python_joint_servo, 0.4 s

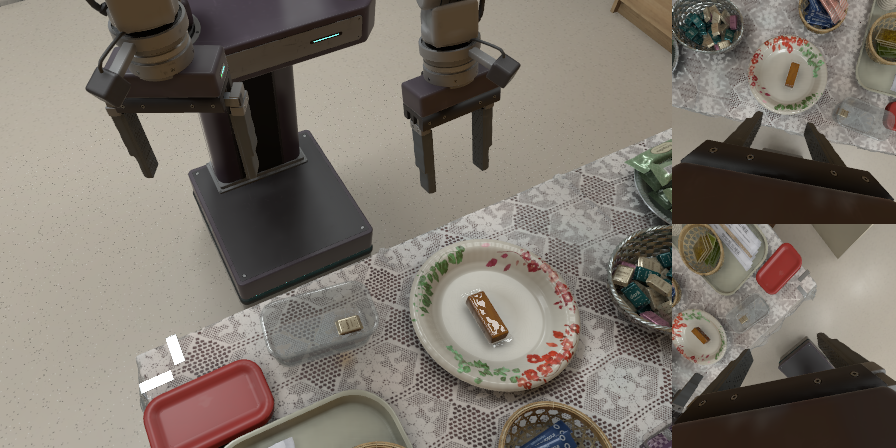R joints 7 30 56 2 89 23, 499 -234 296, 7 3 -100, -50 -86 -6, 110. L joints -15 40 63 -8 63 17, 577 82 204, 27 5 -96, 0 -100 -5, 72. Torso joints 533. Camera 965 -285 796, -52 25 -81, 44 90 0
right.servo_j([0.129, 0.530, 0.982, 0.042, 1.562, 0.398])
right.gripper.move(0.110)
left.servo_j([-0.258, 0.692, 1.101, -0.131, 1.099, 0.295])
left.gripper.move(0.072)
torso.move(0.533)

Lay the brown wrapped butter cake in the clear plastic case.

right.servo_j([0.074, 0.570, 1.114, 0.048, 1.329, 0.757])
left.servo_j([-0.255, 0.883, 1.081, -0.267, 0.770, 0.395])
left.gripper.move(0.056)
